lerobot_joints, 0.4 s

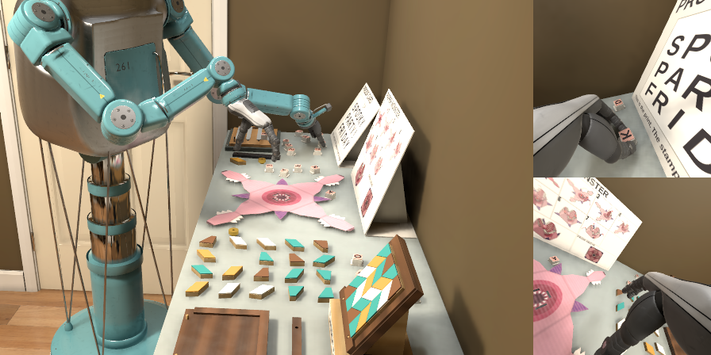R joints 46 -3 -58 91 3 -97 58, 478 51 197, 0 0 -100, 100 0 0, 96, tips 15 -12 123, 21 106 124, 4 106 125. L joints 20 24 29 53 -34 -60 118, 375 692 19, 39 32 -87, 63 -77 0, 9, tips 15 -30 124, 15 -63 125, 7 -44 68. Torso joints 408. Base. Camera 1230 -1227 733, -45 81 -38, 87 50 3
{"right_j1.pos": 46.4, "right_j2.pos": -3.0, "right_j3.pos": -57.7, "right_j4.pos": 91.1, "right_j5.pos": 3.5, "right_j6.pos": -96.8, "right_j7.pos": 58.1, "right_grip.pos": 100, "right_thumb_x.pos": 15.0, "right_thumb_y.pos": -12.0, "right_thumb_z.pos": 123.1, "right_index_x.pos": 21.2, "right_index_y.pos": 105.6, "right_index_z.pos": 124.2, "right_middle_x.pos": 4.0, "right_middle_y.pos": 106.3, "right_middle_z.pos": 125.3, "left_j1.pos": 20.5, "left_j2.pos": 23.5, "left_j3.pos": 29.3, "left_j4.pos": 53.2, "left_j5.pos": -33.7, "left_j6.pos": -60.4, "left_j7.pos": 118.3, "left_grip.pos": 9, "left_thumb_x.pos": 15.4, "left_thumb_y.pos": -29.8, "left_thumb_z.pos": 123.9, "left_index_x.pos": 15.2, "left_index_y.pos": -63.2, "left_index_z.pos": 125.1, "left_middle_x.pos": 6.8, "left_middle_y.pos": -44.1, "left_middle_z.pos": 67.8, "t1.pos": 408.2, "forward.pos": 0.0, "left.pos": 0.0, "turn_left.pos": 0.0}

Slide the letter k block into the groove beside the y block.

{"right_j1.pos": 46.3, "right_j2.pos": -2.9, "right_j3.pos": -57.8, "right_j4.pos": 91.1, "right_j5.pos": 3.4, "right_j6.pos": -96.7, "right_j7.pos": 58.2, "right_grip.pos": 100, "right_thumb_x.pos": 15.0, "right_thumb_y.pos": -12.0, "right_thumb_z.pos": 123.1, "right_index_x.pos": 21.2, "right_index_y.pos": 105.6, "right_index_z.pos": 124.3, "right_middle_x.pos": 4.0, "right_middle_y.pos": 106.3, "right_middle_z.pos": 125.3, "left_j1.pos": 14.1, "left_j2.pos": 22.0, "left_j3.pos": 31.0, "left_j4.pos": 71.6, "left_j5.pos": -28.5, "left_j6.pos": -70.5, "left_j7.pos": 110.3, "left_grip.pos": 0, "left_thumb_x.pos": 16.4, "left_thumb_y.pos": -44.9, "left_thumb_z.pos": 119.3, "left_index_x.pos": 17.3, "left_index_y.pos": -49.1, "left_index_z.pos": 120.4, "left_middle_x.pos": 6.8, "left_middle_y.pos": -44.2, "left_middle_z.pos": 63.8, "t1.pos": 408.7, "forward.pos": 0.0, "left.pos": 0.0, "turn_left.pos": 0.0}
